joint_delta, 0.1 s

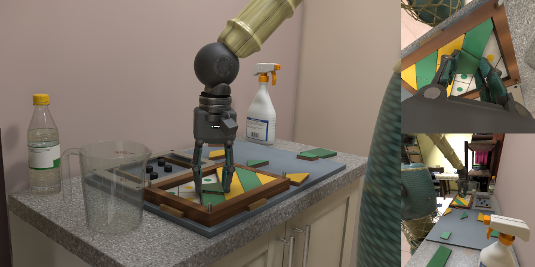R joints 153 -7 54 118 -26 -43 102, 442 202 60, -1 1 -100, 50 87 0, 43. Torso joints 477. Camera -199 655 339, 81 -54 -23, -54 -84 3

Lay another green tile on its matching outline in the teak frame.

R499500500500500501500515
